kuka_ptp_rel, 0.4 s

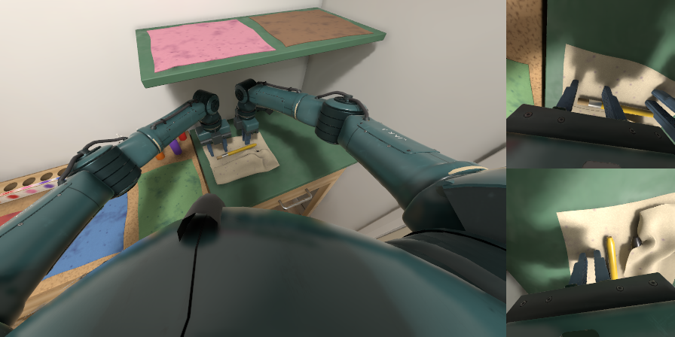R joints 73 10 -83 44 78 -79 -70, 598 -101 814, -1 5 -100, -97 -23 -1, 14. L joints 66 0 -71 46 60 -87 56, 564 17 814, -1 -1 -100, 23 -97 0, 44. Torso joints 391. Base. Head -13 54. Camera 100 -16 1309, 57 -13 -81, -22 -97 0

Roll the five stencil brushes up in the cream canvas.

R: PTP_REL {A1 0.00, A2 0.10, A3 0.00, A4 0.22, A5 -0.02, A6 -0.01, A7 0.11}
L: PTP_REL {A1 0.40, A2 1.25, A3 0.40, A4 3.53, A5 -0.07, A6 -1.68, A7 1.81}
L: GRIP(47.5)
